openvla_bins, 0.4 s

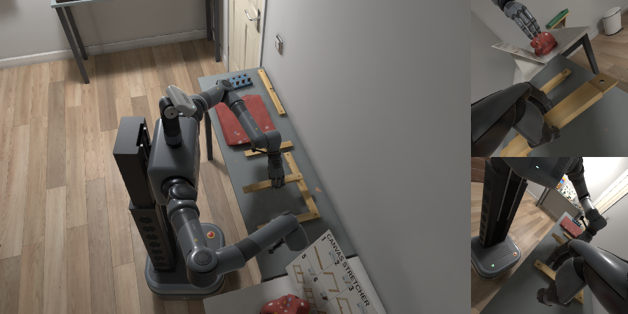R 153 320 1497, -2 60 80, -33 -76 57, 48, tips 16 15 123, 26 79 125, 6 79 125, -16 80 121. L 174 119 1785, -1 61 79, -27 -76 59, 30, tips 16 -23 123, 26 -69 124, 6 -69 124, -15 -69 121. Base. Camera 1575, 2 -61 -79

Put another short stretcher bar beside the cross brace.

128 128 128 128 128 128 126 128 128 128 128 128 128 128 128 128 128 128 128 95 73 169 127 126 127 40 128 128 128 128 128 128 128 128 128 128 128 128 128 128 128
